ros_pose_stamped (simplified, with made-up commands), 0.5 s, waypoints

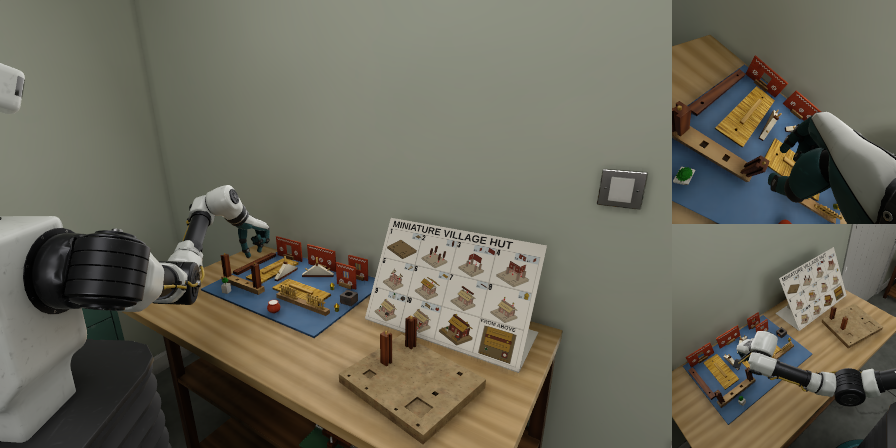R 693 -169 156, 0 1 -100, 88 -48 -1, 18, tips 15 23 124, 15 70 125, 7 43 74, -10 40 66, -22 39 59. Base. Camera -487 -585 665, 94 12 -33, 11 -99 -5
pose: {position: {x: 0.6929, y: -0.1688, z: 0.1563}, orientation: {x: -0.861, y: -0.509, z: 0.000, w: 0.005}}
gripper: {position: 0.0180}
thumb: {thumb_x: 0.0152, thumb_y: 0.0234, thumb_z: 0.1245}
index: {index_x: 0.0154, index_y: 0.0697, index_z: 0.1252}
middle: {middle_x: 0.0066, middle_y: 0.0431, middle_z: 0.0740}
ring: {ring_x: -0.0100, ring_y: 0.0402, ring_z: 0.0661}
little: {little_x: -0.0216, little_y: 0.0391, little_z: 0.0595}
base: {forward: 0.0000, left: 0.0000, turn_left: 0.000}

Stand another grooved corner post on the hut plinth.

pose: {position: {x: 0.6990, y: -0.1628, z: 0.1389}, orientation: {x: -0.866, y: -0.500, z: 0.001, w: 0.004}}
thumb: {thumb_x: 0.0155, thumb_y: 0.0230, thumb_z: 0.1245}
index: {index_x: 0.0152, index_y: 0.0702, index_z: 0.1253}
middle: {middle_x: 0.0066, middle_y: 0.0431, middle_z: 0.0738}
ring: {ring_x: -0.0102, ring_y: 0.0403, ring_z: 0.0656}
little: {little_x: -0.0213, little_y: 0.0391, little_z: 0.0592}
base: {forward: 0.0001, left: 0.0000, turn_left: 0.000}
